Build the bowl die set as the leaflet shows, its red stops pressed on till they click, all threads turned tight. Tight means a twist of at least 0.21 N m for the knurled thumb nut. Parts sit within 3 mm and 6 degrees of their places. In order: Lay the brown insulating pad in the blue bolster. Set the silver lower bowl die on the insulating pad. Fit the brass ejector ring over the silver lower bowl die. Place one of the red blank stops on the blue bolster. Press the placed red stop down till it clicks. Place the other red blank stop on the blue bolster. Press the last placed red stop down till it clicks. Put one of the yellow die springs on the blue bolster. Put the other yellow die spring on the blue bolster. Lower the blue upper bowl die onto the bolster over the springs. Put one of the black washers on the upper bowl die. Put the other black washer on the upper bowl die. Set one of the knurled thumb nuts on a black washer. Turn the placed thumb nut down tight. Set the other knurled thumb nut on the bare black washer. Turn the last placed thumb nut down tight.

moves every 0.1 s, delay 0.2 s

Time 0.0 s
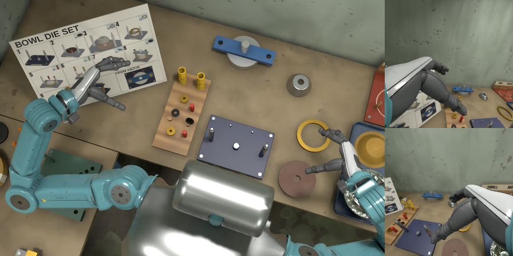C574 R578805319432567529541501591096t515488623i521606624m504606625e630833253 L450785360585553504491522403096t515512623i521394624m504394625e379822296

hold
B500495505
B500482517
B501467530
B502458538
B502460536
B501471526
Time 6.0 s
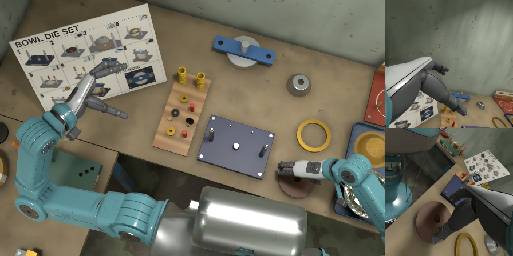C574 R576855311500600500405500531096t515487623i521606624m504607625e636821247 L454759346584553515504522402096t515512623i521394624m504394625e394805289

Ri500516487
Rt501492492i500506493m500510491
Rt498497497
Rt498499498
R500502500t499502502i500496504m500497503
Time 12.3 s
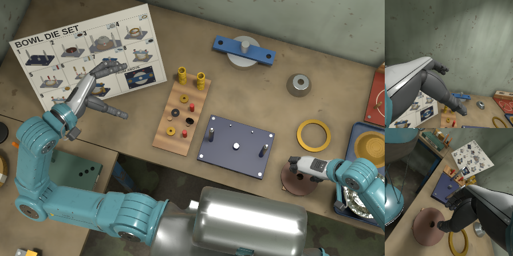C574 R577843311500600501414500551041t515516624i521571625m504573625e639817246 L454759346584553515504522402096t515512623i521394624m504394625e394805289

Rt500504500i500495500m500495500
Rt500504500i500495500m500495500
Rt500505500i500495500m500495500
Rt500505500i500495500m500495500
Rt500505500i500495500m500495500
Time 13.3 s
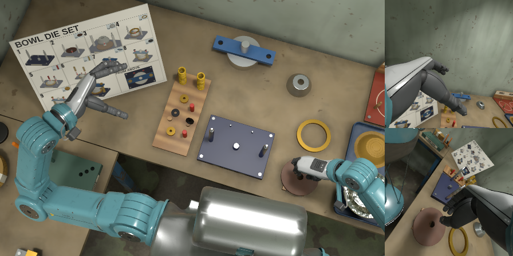C574 R577843311500600501414500551013t515529624i521556626m504558625e639817246 L454759346584553515504522402096t515512623i521394624m504394625e394805289

R510521491519496512500t500483500i500522500m500519500
R510522492522496513500t500482500i500520500m500518500
R510521493520496512500t500481500i500519500m500518500
R510519495517497510500t500481500i500518500m500518500
R507513497511499505500t500481499i500518499m500519500
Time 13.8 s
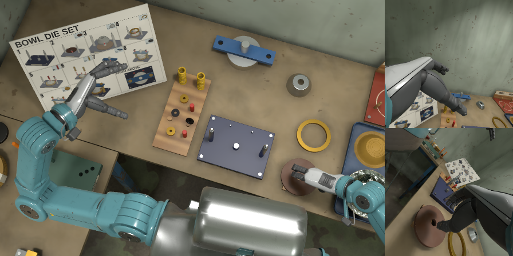C574 R580853308479593531414468540063t515509625i521586626m504586625e641812222 L454759346584552515504522402096t515512623i521394624m504394625e394805289

R503505499t500482496i500517496m500518498
R500501500501500500500t500482493i500517493m500518494
R500500501t500484492i500517490m500518491
R500500500t498486492m500514492
hold
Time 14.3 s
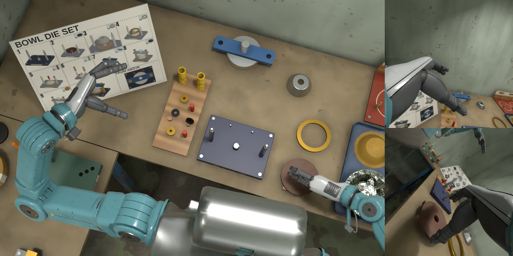C574 R582856308475588539416460536096t515483620i521608623m504611622e640812217 L454759346584552515504522402096t515512623i521394624m504394625e394805289

Rt500496497
hold
hold
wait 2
R497505504492499495500
R494511507485499490500
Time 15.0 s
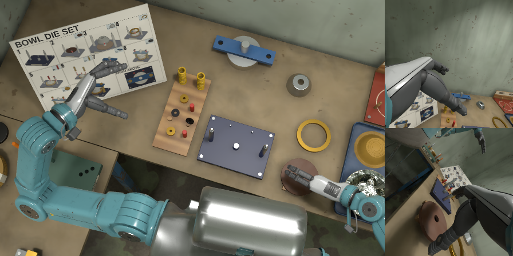C574 R582856308475588539416460535096t515473614i521621615m504622616e640812217 L454759346584553515504522402096t515512623i521394624m504394625e394805289

R494513510481500487500
R494514510479500487500
R495516509481500488500
R495517508484500490500
R497516504491500494500
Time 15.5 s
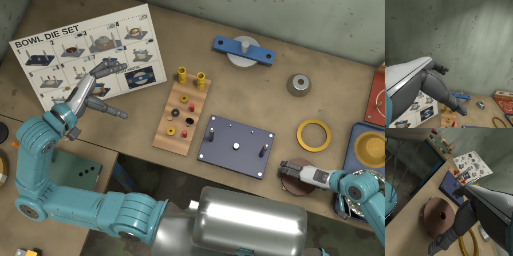C574 R580864311494600508410491543096t515473614i521621615m504622616e638820237 L454759346584553515504522402096t515512623i521394624m504394625e394805289

R499514502
R500509500500500499500
hold
hold
hold
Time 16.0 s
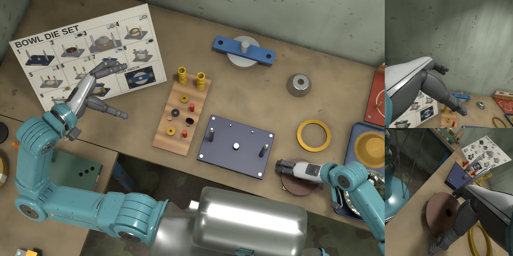C574 R579870312500600500410500543096t515473614i521621615m504622616e635823242 L454759346584553515504522402096t515512623i521394624m504394625e394805289

Rt500503502i500495503m500496502
Rt500505503i500493504m500494504
Ri500494504m500494504
Ri500495503m500495503
Rt500502501i500496503m500495503
Ri500495503m500495503
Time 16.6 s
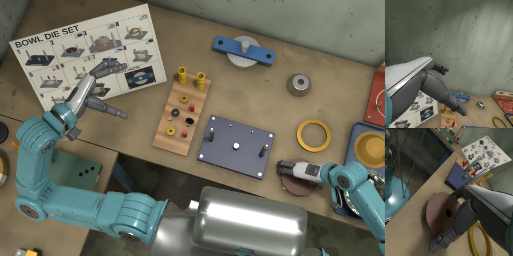C574 R579870312500600500410500543096t515476616i521615618m504617619e635823242 L454759346584553515504522402096t515512623i521394624m504394625e394805289

Rt500502502i500495503m500495503
Rt500503502i500500499m500495503
Ri500502499m500495503
Rt500499499m500495502
Rt501500500i500501500m500499500
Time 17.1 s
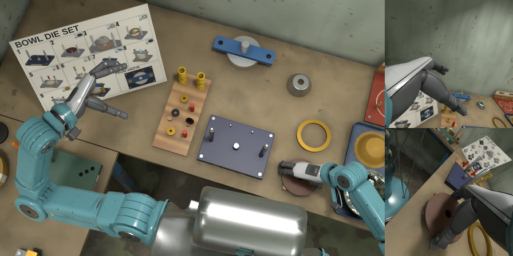C574 R579870312500600500410500543096t515479618i521611622m504610623e635823242 L454759346584553515504522402096t515512623i521394624m504394625e394805289

Rt500506502i500497501m500499500
Rt500511504i500494502m500499500
Rm500498500
Rm500495501
Rt499506502i500495502
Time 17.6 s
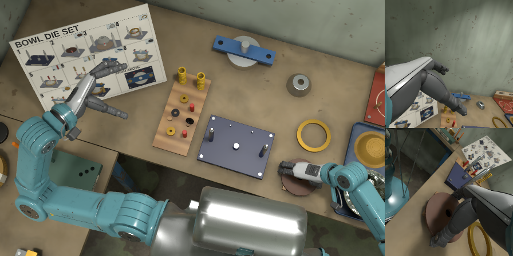C574 R579870312500600500410500543096t515483620i521611621m504609624e635823242 L454759346584553515504522402096t515512623i521394624m504394625e394805289

hold
Rt499504501i500494502
hold
R500499500
R500493500
R500485500
R500474500500502501500
R500464501500504501500
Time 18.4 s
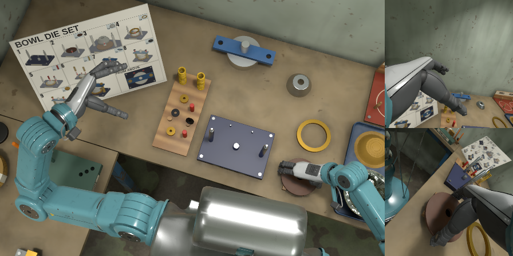C574 R579868312500600500410500543096t515483620i521612621m504609624e635823242 L454759346584553515504522402096t515512623i521394624m504394625e394805289

R500455500500509500500
R500450501500515500500
R497448502500519500500
R492448504500520500500
R480455510499521501500
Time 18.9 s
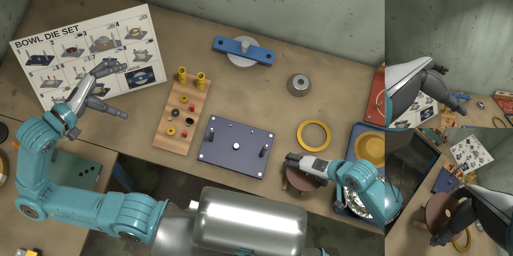C574 R579846312500600500418500558096t515483620i521612621m504609624e639817244 L454759346584553515504522402096t515512623i521394624m504394625e394805289

R468465516499521501500
R459479521500521500500t498504501
R454490523500521500500
R452496524500521501500
R451498524500521501500e450502550
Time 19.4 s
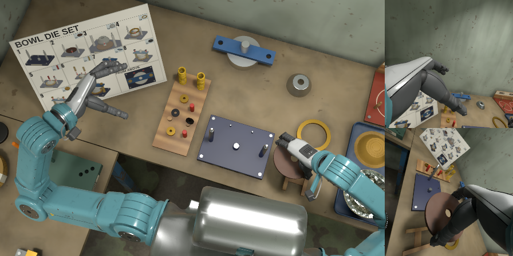C574 R564828320500600500446500584096t515483620i521611621m504609624e632817266 L454759346584553515504522402096t515512623i521394624m504394625e394805289

R451500523500521500500e456488548
R451503523500521500500e461477545
R455513522501521500500e465475536
R461525519501521501500e468480526
R474538513500521501500e475494513
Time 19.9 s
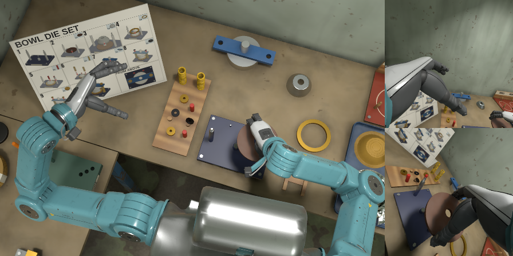C574 R538828333500600499482501598096t515483620i521611621m504609624e609815293 L454759346584553515504522402096t515512623i521394624m504394625e394805289

R487548507500520501500e480512500
R495549502500515501500e488521492
R499545500500510501500
R500536500
R500526499500502500500t500504501i500493503m500494501
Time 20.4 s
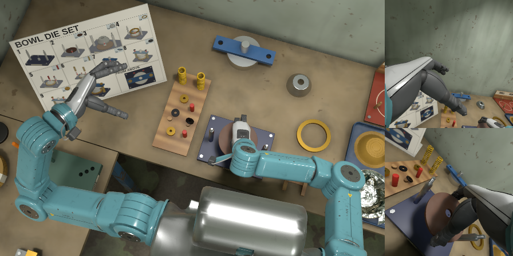C574 R528850338500600500516500599096t515483620i521611621m504609624e596814299 L454759346584553515504522402096t515512623i521394624m504394625e394805289

R501514499
hold
hold
hold
hold
R500500500
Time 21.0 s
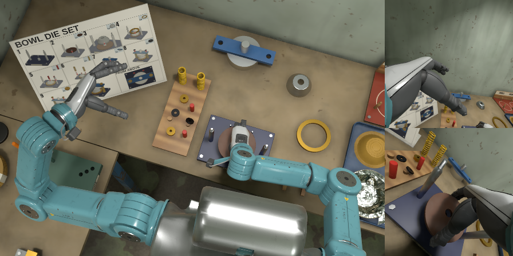C574 R529859338500600500519500598096t515483620i521611621m504609624e595820295 L454759346584553515504522402096t515512623i521394624m504394625e394805289

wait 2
R500504500500500502500
R500507500499500503500
R500509500
R500510500
R500510500
R500508500
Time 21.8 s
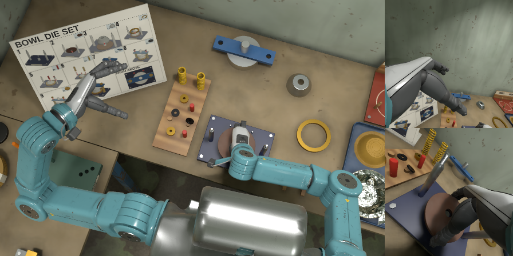C574 R529862338497600499519502598096t515483620i521611621m504609624e596821294 L454759346584553515504522402096t515512623i521394624m504394625e394805289

R500505500
hold
Rt499504501m501496501
hold
Rt499503501i499495502m501497501
Rt500501500i500498500m500499500
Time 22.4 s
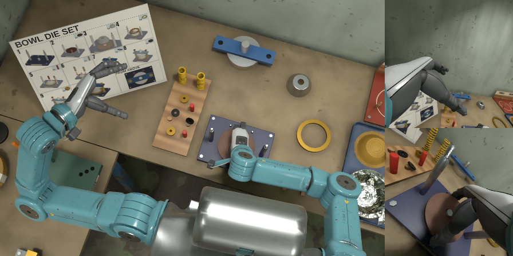C574 R529865338497600500519501598096t515483620i521611621m504609624e596822293 L454759346584553515504522402096t515512623i521394624m504394625e394805289

Rt500499500i500501500m500501500
Rt500499499i500501499m500501499
Rt500498499i500502499m500502499
Rt500498498i500502498m500503498
Rt500496497i500506496m500508495
Rt498493496i500507495m500511492
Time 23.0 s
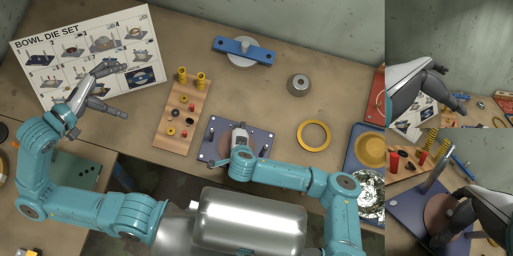C574 R528865338497600500519501598096t515481619i521612620m504610623e596822293 L454759346584553515504522402096t515512623i521394624m504394625e394805289

Rt499494497m500508494
Rt498496498m500504497
Rt501499499
hold
hold
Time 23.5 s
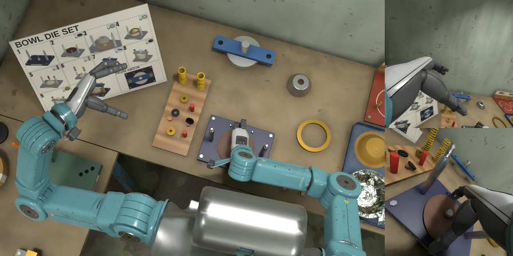C574 R528865338497600499519501598096t515473615i521620615m504621616e596822293 L454759346584553515504522402096t515512623i521394624m504394625e394805289

R500488500e502493505
R501475501
R502465505502498500500
R505462510503497499500
R512471524506496498500
R519485537508494498500e517482505
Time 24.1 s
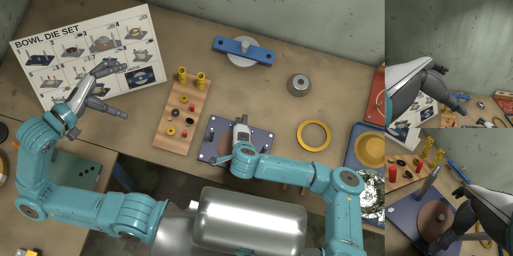C574 R529854339497600501517499599096t515473615i521620615m504621616e597819296 L454759346584553515504522402096t515512623i521394624m504394625e394805289

R522495544509493498500e520484502
R524498545509493497500
R526500543510493497500
R529500541510493498500
R534501537510492498500e522492492
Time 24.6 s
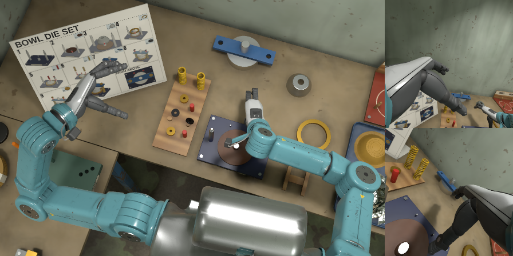C574 R540848360501599515506485599096t515473615i521620615m504621616e604810298 L454759346584553515504522402096t515512623i521394624m504394625e394805289

R539501533510492497500e525492490
R543501526510493497500e527494486
R546502521509493498500
R548502518509493498500
R547503516509493498500
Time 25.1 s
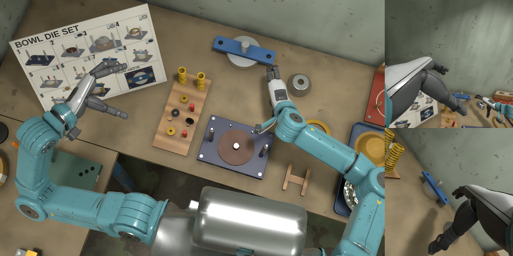C574 R560848378503594533491468594096t515473615i521620615m504621616e616806293 L454759346584552515504522402096t515512623i521394624m504394625e394805289

R543508515508494498500
R538513513507495498500
R524518508505497499500
R511519504e498508497
R503512501
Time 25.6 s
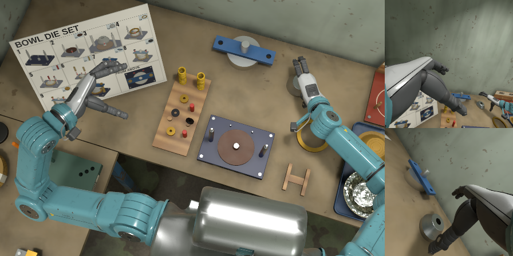C574 R583852386502589546479456587096t515473615i521620615m504621616e627806284 L454759346584553515504522402096t515512623i521394624m504394625e394805289

hold
R500501500
hold
hold
hold
Rt500501501i500498502m500499501
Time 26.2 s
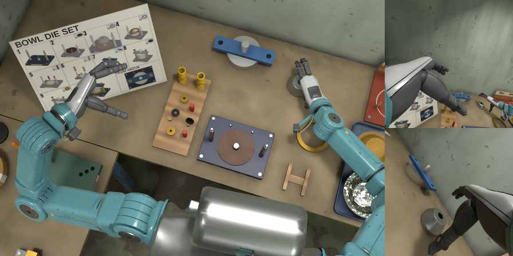C574 R585856387502588547479455587096t515473615i521620615m504621616e626808283 L454759346584553515504522402096t515512623i521394624m504394625e394805289

Rt500505504i500494505m500496503
Rt500510507i500489508m500491507
Rt502512507i500487508m500487508
Rt503510505m500489506
Rt500506502
hold
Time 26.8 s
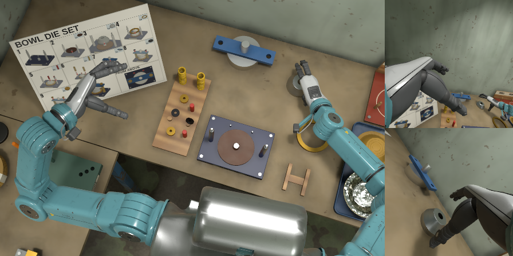C574 R584856387502588547479455587096t516483621i521609623m504611623e626808283 L454759346584553515504522402096t515512623i521394624m504394625e394805289

hold
hold
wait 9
R500501501498500500500
R499505505490500500500
R499509510480500500500
